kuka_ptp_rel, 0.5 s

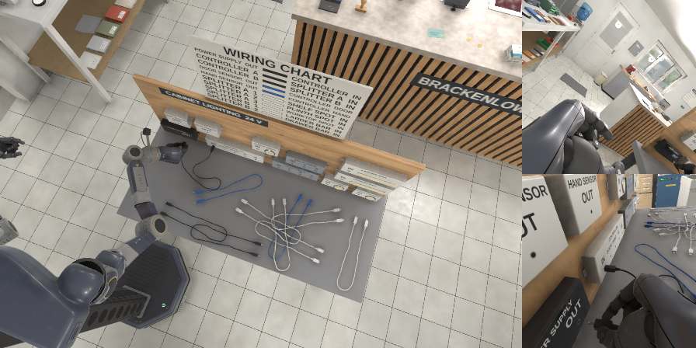R joints -2 45 -42 58 -26 -88 140, 673 -145 87, 69 0 -73, 0 -100 0, 0, tips 15 36 123, 16 57 124, 7 45 63, -10 43 56, -22 42 51. L joints 91 30 -33 71 100 -94 1, 398 448 179, 34 -93 -14, -94 -34 0, 18, tips 15 -24 124, 15 -70 126, 6 -43 75, -10 -40 66, -22 -39 59. Torso joints 668. Base. Camera 258 -663 1402, 29 10 -95, 34 -94 0

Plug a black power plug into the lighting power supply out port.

R: PTP_REL {A1 -1.82, A2 2.49, A3 1.59, A4 -4.44, A5 1.40, A6 0.30, A7 1.23}
R: GRIP(0.0)
L: PTP_REL {A1 -0.05, A2 0.04, A3 0.00, A4 -0.12, A5 0.01, A6 0.03, A7 -0.05}
L: GRIP(18.0)
